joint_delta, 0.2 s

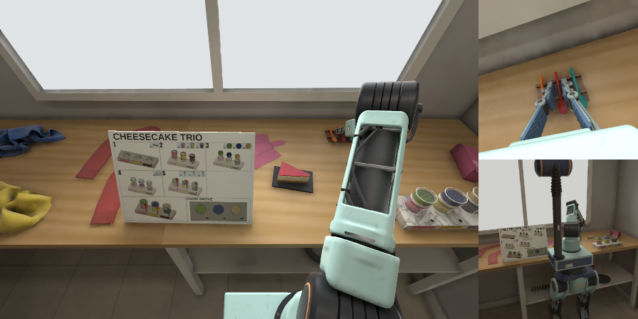R joints 21 65 -19 70 91 33 81, 752 -322 895, 71 1 -70, 0 -100 -1, 17. Torso joints 399. Base. Camera -1 135 1534, 67 0 -74, 0 -100 0

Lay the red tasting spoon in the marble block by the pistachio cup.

R501503503499503497495500 B500500500
